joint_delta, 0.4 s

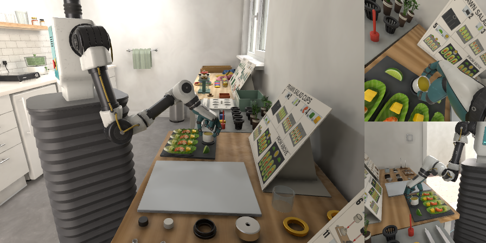R joints 4 8 115 -17 -88 40, 424 -331 54, 0 0 -100, 74 -67 0, 41, tips 15 18 124, 25 73 125, 6 74 125, -11 43 55, -22 42 51. Torso joints 347. Base. Camera -183 -1079 434, 51 80 -32, 84 -54 -2

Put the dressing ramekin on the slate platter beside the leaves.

R492498483494528507485t501512498i498495499m500494499r500500500l500500500 B500500500
